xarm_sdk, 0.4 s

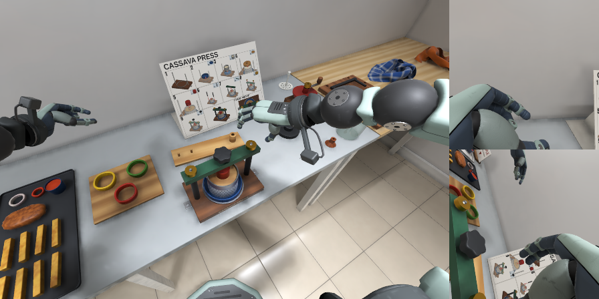R 462 -112 267, 33 16 -93, 47 83 31, 63, tips 12 1 104, 20 77 105, 5 78 105, -9 34 55. L 551 313 271, 49 -66 -57, -81 -59 -1, 20, tips 13 -17 105, 13 -62 106, 6 -36 62, -8 -34 55. Base. Head -5 50. Camera 130 -6 606, 64 -6 -77, -9 -100 0
right.set_servo_cartesian([461.7, -112.4, 266.6, 161.6, 11.2, 146.9])
right.set_gripper_position(669)
right.move_thumb(12.5, 1.3, 104.4)
right.move_index(19.7, 77.0, 105.1)
right.move_middle(5.4, 77.5, 105.3)
right.move_ring(-8.8, 34.0, 55.0)
left.set_servo_cartesian([550.9, 312.9, 270.6, -179.2, -55.0, -54.6])
left.set_gripper_position(211)
left.move_thumb(13.2, -16.6, 104.5)
left.move_index(12.7, -62.0, 105.7)
left.move_middle(5.6, -36.4, 61.9)
left.move_ring(-8.3, -34.0, 55.2)
base.move(0.0, 0.0, 0.0)
head.move(-5.3, 50.2)

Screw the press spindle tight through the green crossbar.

finish()
